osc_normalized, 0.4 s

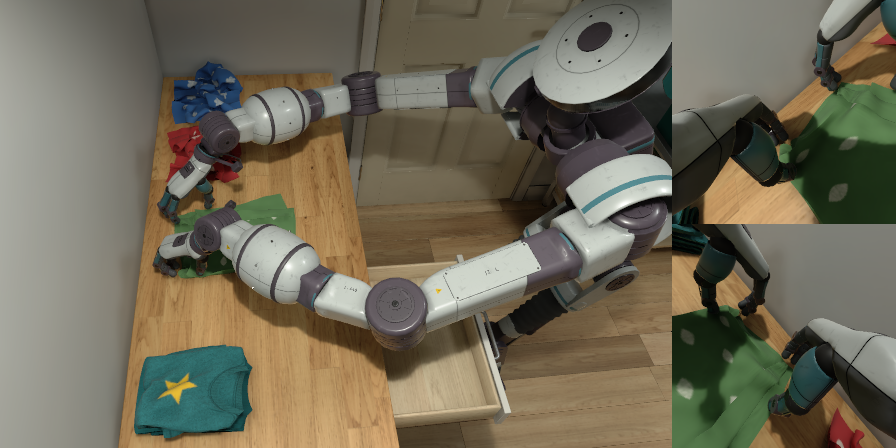R 938 -274 841, 2 0 -100, 93 36 2, 75, tips 21 10 153, 30 106 154, 6 105 154. L 960 -91 830, 0 -1 -100, -95 31 0, 45, tips 21 -26 153, 30 -91 154, 6 -91 155. Base. Camera 801 720 2019, -17 -59 -79, -98 20 5

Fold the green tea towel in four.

[0.000, 0.000, 0.000, 0.000, 0.000, 0.000, -0.26, 0.000, 0.000, 0.000, 0.000, 0.000, 0.000, 0.000, 0.000, 0.000, 0.031, -0.006, -0.004, 0.000, 0.000, 0.000, 0.25, 0.000, 0.000, 0.000, 0.000, 0.000, 0.000, 0.000, 0.000, 0.000, 0.000, 0.000, 0.000]
